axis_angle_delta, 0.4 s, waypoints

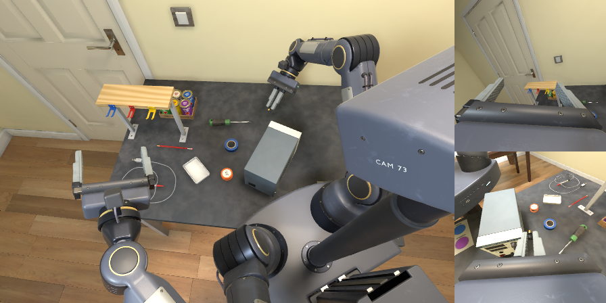R 507 -163 210, -34 72 -61, 90 43 0, 11. L 317 352 585, 99 -13 -7, -15 -90 -41, 110. Base. Camera -20 217 1036, 45 -15 -88, -44 -89 -8

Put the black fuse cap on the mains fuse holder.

right position: -3.5 -11.5 -7.2; rotation: 0.38 0.20 0.91 7.7; gripper: 0.7
left position: 0.0 0.0 0.0; rotation: 0.12 -0.86 0.50 0.1
base: 0.0 0.0 0.0
